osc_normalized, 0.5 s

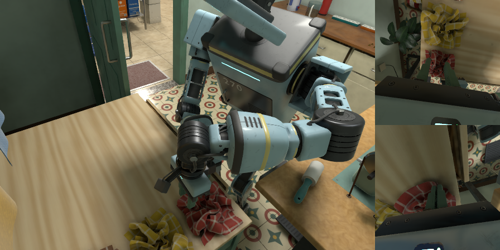R 419 94 196, 4 14 -99, -96 29 0, 2. L 610 175 395, 3 0 -100, -26 -96 0, 33. Base. Camera 875 403 974, -54 -50 -68, -70 71 4

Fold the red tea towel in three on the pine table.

[-0.018, -0.296, 0.036, -0.046, -0.003, 0.290, 1.00, 0.000, 0.000, 0.000, 0.000, 0.000, 0.000, 0.40, 0.000, 0.000, 0.000]
